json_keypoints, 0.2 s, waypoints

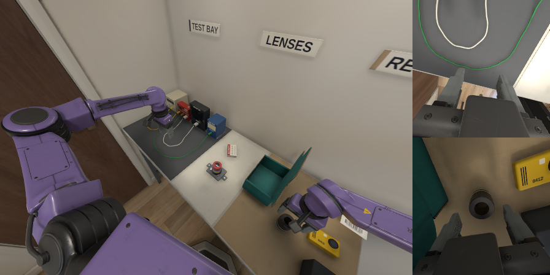R 374 -194 85, 0 0 -100, -33 -94 0, 76. L 490 441 150, 0 0 -100, -20 -98 0, 59. Base. Camera 122 35 657, 62 30 -73, 43 -90 0
{"right": {"points": [373.8, -193.7, 205.0, 389.8, -149.2, 84.8, 357.8, -239.4, 85.2]}, "left": {"points": [489.4, 441.0, 270.0, 481.8, 402.0, 150.0, 497.6, 479.3, 149.9]}, "base": [0.0, 0.0, 0.000]}

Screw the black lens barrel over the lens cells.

{"right": {"points": [373.3, -195.1, 180.0, 389.5, -150.6, 59.8, 357.4, -240.7, 60.2]}, "left": {"points": [489.7, 440.9, 269.9, 481.9, 402.1, 150.0, 497.3, 479.5, 149.9]}, "base": [-0.2, 0.0, -0.001]}
